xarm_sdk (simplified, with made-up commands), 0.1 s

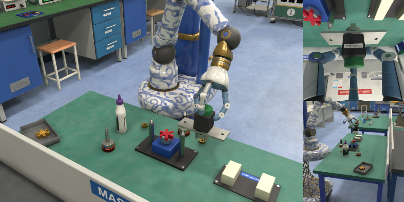R 449 383 222, 63 1 -78, 39 86 33, 51, tips 0 -34 146, 32 17 146, -26 15 145. Base. Camera 1182 668 715, -72 -48 -50, -55 84 -1
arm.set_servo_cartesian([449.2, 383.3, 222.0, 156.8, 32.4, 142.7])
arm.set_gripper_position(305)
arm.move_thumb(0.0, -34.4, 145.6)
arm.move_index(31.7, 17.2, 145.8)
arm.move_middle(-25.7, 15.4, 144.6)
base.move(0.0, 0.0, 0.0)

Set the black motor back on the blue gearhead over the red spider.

arm.set_servo_cartesian([449.2, 325.7, 231.6, 157.7, 32.6, 143.2])
arm.set_gripper_position(217)
arm.move_thumb(0.0, -1.8, 130.4)
arm.move_index(-9.0, -6.6, 120.7)
arm.move_middle(6.7, -3.8, 124.6)
base.move(0.0, 0.1, 0.0)
